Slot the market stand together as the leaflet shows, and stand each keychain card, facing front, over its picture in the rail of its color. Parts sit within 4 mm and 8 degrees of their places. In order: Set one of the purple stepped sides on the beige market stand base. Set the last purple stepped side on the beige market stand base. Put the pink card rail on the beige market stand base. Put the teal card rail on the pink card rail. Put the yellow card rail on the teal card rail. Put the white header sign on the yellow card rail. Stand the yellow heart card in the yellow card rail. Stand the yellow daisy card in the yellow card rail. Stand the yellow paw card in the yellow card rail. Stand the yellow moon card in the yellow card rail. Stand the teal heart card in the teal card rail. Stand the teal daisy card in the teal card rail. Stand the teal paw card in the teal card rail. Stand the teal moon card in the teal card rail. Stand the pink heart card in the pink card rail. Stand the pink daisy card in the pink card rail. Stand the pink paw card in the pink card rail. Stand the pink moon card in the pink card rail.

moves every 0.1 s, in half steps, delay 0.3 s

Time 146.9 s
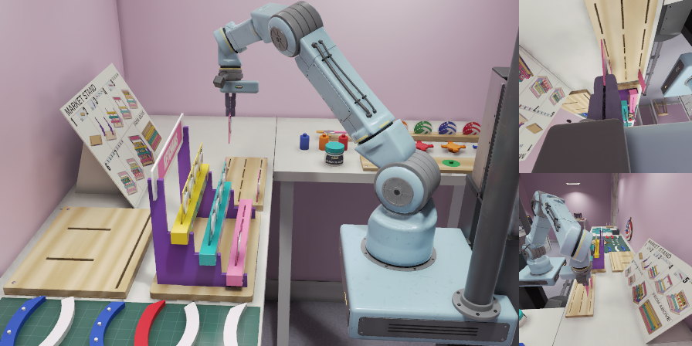C526 R477629607499597475600500496001e518559553

R526500398
R526500398500500503500
R527500400
R528500398
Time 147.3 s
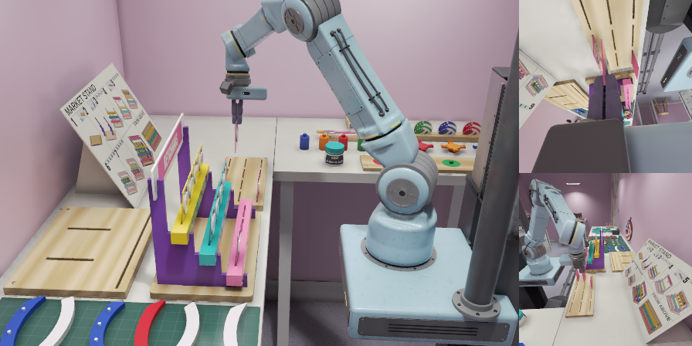C526 R483628585498597475600501496001e525547538

R526500398
R523500398
R516504398498500501500
R510508397
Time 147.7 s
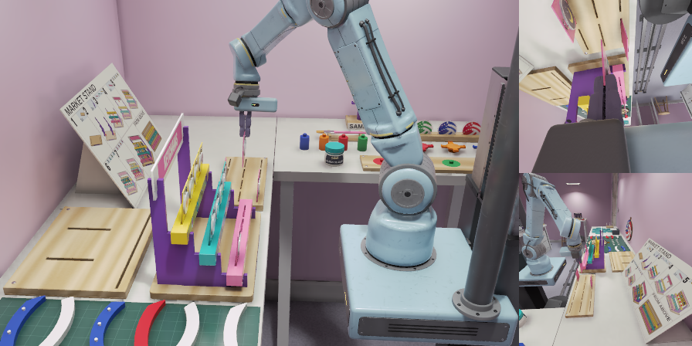C526 R489628563496597475600503496001e536538525

R502510396
R494510396
R492512396
R492514396
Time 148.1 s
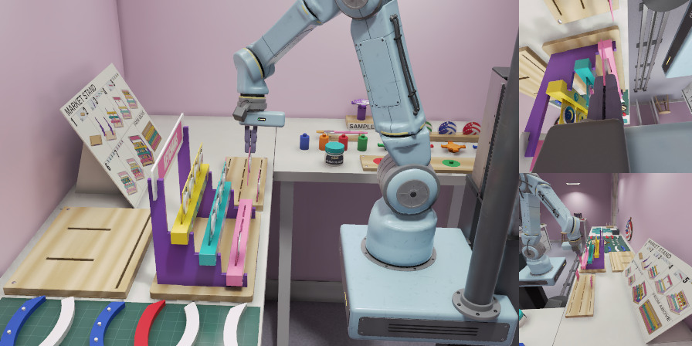C526 R492629541496597475600503496001e548533516

R493514398
R492512396
R492514400
R491516409
